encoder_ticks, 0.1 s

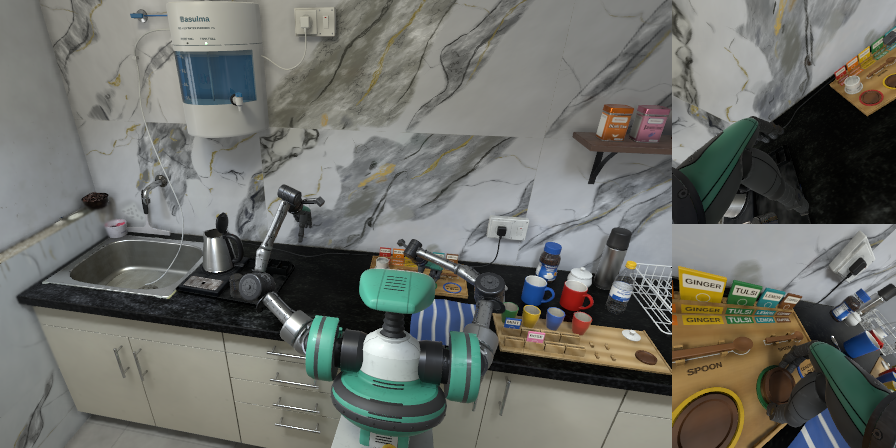R joints 130 22 -99 80 71 -102 103, 661 -116 34, 2 -2 -100, 63 -77 2, 54, tips 15 11 124, 24 80 125, 6 81 125, -10 43 56, -22 42 51. L joints 144 61 -62 85 86 -115 22, 491 365 307, 0 0 -100, -100 0 0, 96, tips 15 12 123, 21 -106 124, 4 -106 125, -13 -107 122, -28 -104 102. Torso joints 88. Base. Camera -796 -23 1010, 88 18 -45, 20 -98 -1
3530,2293,920,2958,2853,887,3225,54,15,11,124,24,80,125,6,81,125,-10,43,56,-22,42,51,3690,2747,1345,3014,3024,741,2300,96,15,12,123,21,-106,124,4,-106,125,-13,-107,122,-28,-104,102,88,0,0,2048

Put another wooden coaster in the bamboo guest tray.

3525,2293,919,2957,2851,890,3226,39,16,23,123,23,73,125,6,74,124,-11,42,56,-22,42,51,3691,2747,1345,3014,3024,741,2300,96,15,12,123,21,-106,124,4,-106,125,-13,-107,122,-28,-104,102,88,0,0,2048
